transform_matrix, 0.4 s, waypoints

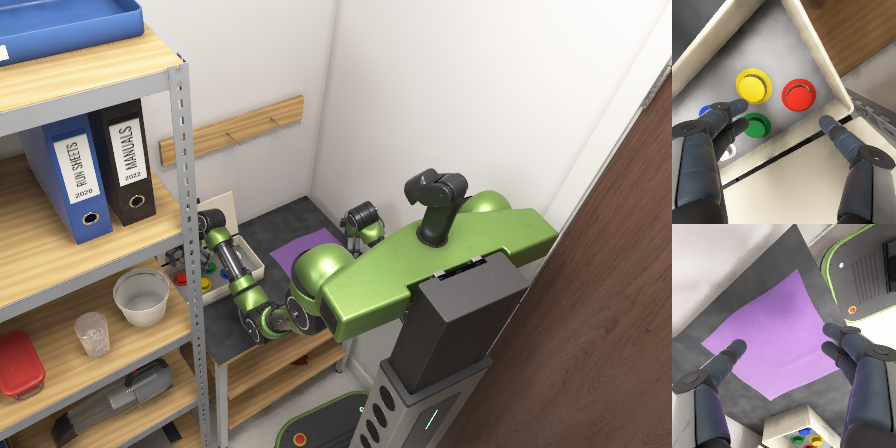R 482 -160 856, 0 0 -100, -93 37 0, 84, tips 0 -51 146, 12 50 147, -12 50 147. L 630 353 829, 0 0 -100, 57 82 0, 78, tips 0 48 145, 12 -47 147, -12 -46 147. Camera -503 669 2295, 55 -42 -72, -48 -86 14
right matrix: -0.373 -0.928 0.000 0.482 -0.928 0.373 0.003 -0.160 -0.002 0.001 -1.000 0.856; gripper: 0.084; thumb: 0.000 -0.051 0.146; index: 0.012 0.050 0.147; middle: -0.012 0.050 0.147
left matrix: -0.824 0.567 0.002 0.630 0.567 0.823 0.005 0.353 0.001 0.005 -1.000 0.829; gripper: 0.078; thumb: 0.000 0.048 0.145; index: 0.012 -0.047 0.147; middle: -0.012 -0.046 0.147

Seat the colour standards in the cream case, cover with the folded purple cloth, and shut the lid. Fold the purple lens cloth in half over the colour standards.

right matrix: -0.374 -0.928 0.000 0.482 -0.928 0.374 0.003 -0.160 -0.003 0.001 -1.000 0.857; thumb: 0.000 -0.052 0.146
left matrix: -0.435 0.900 -0.012 0.582 0.900 0.436 0.005 0.190 0.010 -0.008 -1.000 0.839; gripper: 0.084; thumb: 0.000 0.050 0.145; index: 0.012 -0.050 0.147; middle: -0.012 -0.050 0.147
